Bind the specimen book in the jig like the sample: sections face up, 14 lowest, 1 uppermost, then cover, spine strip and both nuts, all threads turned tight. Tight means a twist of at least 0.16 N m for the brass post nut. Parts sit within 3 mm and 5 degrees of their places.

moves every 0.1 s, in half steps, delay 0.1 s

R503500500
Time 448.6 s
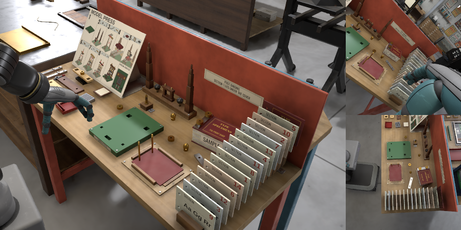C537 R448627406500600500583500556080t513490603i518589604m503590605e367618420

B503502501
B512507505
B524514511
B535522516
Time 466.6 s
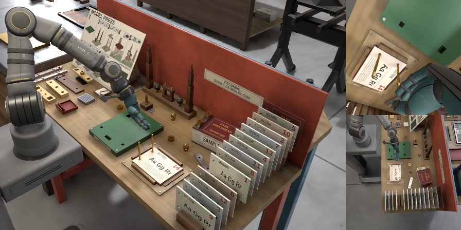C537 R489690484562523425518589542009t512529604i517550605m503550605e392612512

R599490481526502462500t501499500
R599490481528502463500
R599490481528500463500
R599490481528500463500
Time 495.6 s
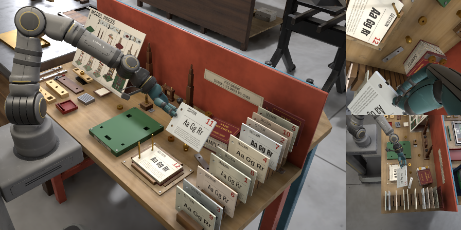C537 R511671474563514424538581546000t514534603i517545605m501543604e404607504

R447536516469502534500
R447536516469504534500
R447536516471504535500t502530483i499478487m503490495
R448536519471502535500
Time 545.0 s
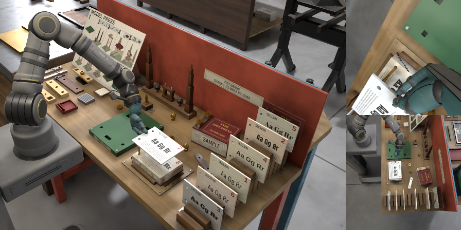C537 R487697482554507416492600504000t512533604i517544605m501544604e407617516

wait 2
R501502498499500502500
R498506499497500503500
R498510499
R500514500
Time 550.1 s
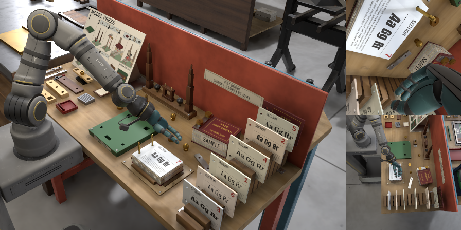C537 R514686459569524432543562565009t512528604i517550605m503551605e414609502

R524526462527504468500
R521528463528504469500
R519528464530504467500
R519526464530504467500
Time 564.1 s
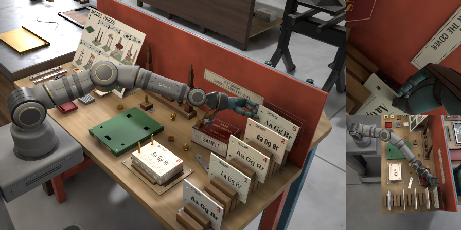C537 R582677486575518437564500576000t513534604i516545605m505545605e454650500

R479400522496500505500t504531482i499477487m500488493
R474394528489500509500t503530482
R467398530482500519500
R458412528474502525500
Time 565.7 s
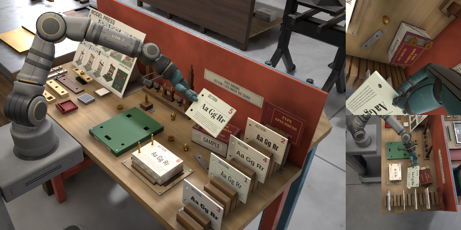C537 R527666487562512422542578546000t513534604i518545605m501544604e416614509

R414546488471502535500
R414548488469502537500
R412548489469502537500
R412548489471502535500
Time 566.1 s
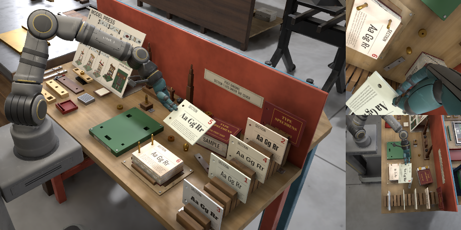C537 R511674484559511420523593530000t513534604i518545605m501544604e409612510

R412546489471502535500
R415546489471502535500
R422550490473502532500
R434556492477502528500
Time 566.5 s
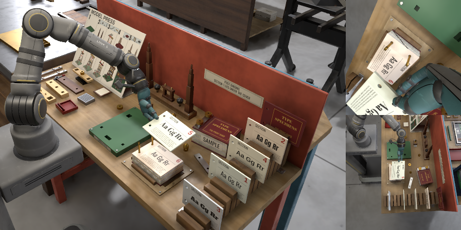C537 R493684482556508418500600509000t513534604i518545605m501544604e404612511

R457562495485502518500
R477562496491502511500
R493552496
R500536497t502531482m503488493e508520522
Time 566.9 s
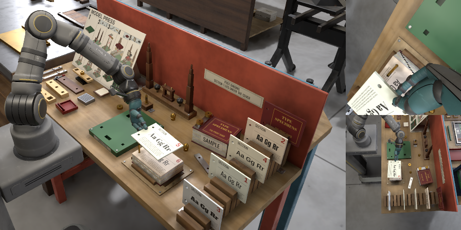C537 R487694482555506417492600502000t513534604i518545605m501544604e405616515

R501518498e503512513
Re498504506
Rm501489494
hold
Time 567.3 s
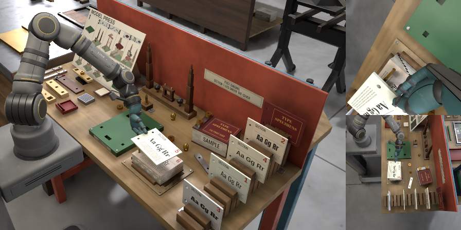C537 R487697482555506417491600502000t513534604i518544605m503544604e406619518

hold
Rm503488493
hold
hold
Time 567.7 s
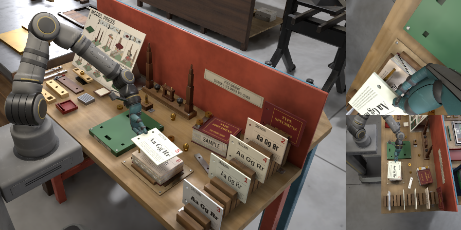C537 R487697482555507417491600502000t513533604i518544605m504544604e406619518

Ri498478487m500490495
hold
hold
R503500500501496496500
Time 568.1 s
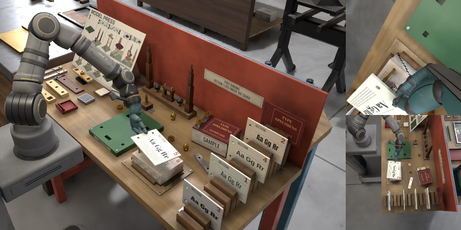C537 R487697482555507417491600502000t513533604i517544605m507545605e406619518

R500502500504492493500
R498504499505488488500
R498504499504486485500
R500508497t504532481i498479488
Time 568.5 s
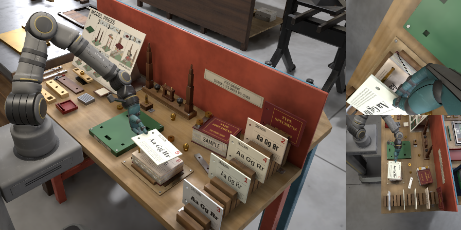C537 R487698482559505420496600504000t512533604i517543605m507545605e404618519

R500512500502494494500
R500514500
R500514500
R501510498
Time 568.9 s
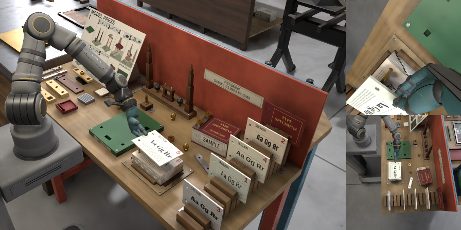C537 R487700482562504422500600505000t512533604i518543605m507545605e402620521

Rt505532482m497488494
hold
hold
R501510498508498496500
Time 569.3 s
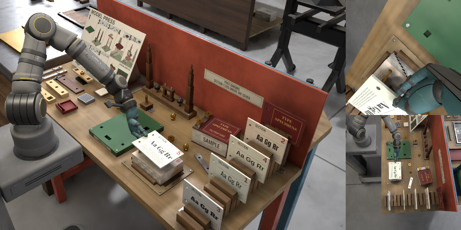C537 R487701482562504422500600505000t512533604i518543605m501544605e402621521

R501520498516498493500t506533481m503489494
R501524498516496493500
R501522498512498495500
Ri498483490
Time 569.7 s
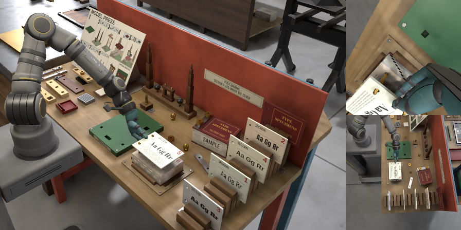C537 R487703482564508423503599513000t511530605i518541604m501543604e401621521

R501514498t506536480i498483490m503492495
hold
hold
hold
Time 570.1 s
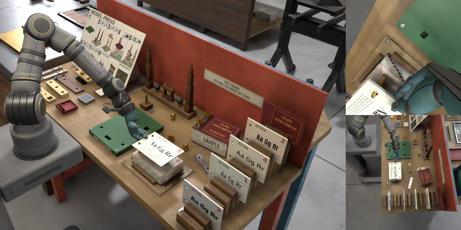C537 R487704482564508424505599514000t510527605i517538603m506540603e401621522

Rt505530487i499489493m498495497
Rt502511497i500496498m499498499
Rt500499500i500501500m500501500
Ri500502500m501502500
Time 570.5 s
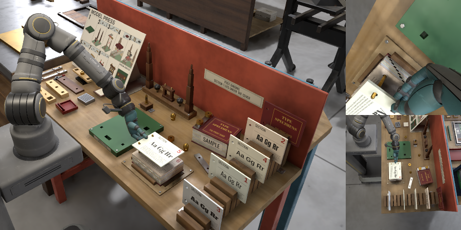C537 R487705482564508424505599515002t510524606i518537602m505539602e401622522

Rt501501500i500504501m501503501
Rt501502499i500504501m501504501
Ri500506501m501504501
hold
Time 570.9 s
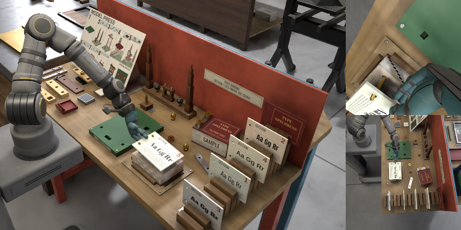C537 R487705481564509424504599515007t510523605i517542603m506544603e401622522

R502500501t501502499i500504500m500502500
R497500503t501503500i500504502m499503501
R494498508t502503500i500505502m498503501
R488492514501500498500t501503500m498503501
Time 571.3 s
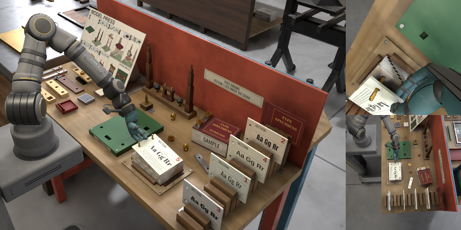C537 R487705482564509424504599515009t511525605i517546604m506547604e401622522

R485480518504500495500t501502500
R487454515513500487500i500501500m499501500
R495428509521500481500
R518422497528502476500i500501500
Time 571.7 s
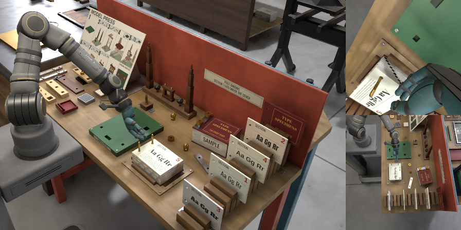C537 R484700485564509424509598519009t512528605i517549605m504550605e397619520

R544430487532502474500
R575452476534500471500
R595468470536500473500
R606480466536500473500
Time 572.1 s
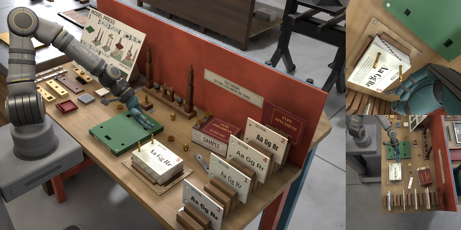C537 R493689482566514426524589539009t512528605i517550605m504550605e393612512

R610484464536498473500
R610486464534498471500
R608486465537498471500
R603488467537500471500
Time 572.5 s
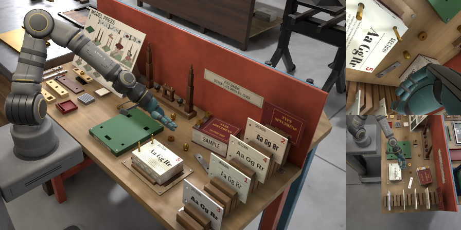C537 R515685476569519430540571559009t512528605i517550605m504550605e410614511

R598494470536500470500
R586502475533502470500
R575512482533502470500e569544508
R566518487531504469500e563550511
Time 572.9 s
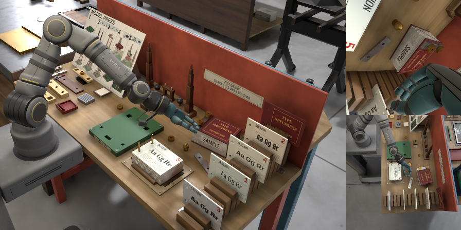C537 R529685471572521433550551570009t512528605i517550605m504550605e421617510

R563522487533504467500e562558513
R560522487533506467500e561562512
R560522487531506469500e557564506
R558520486528506469500e554560498
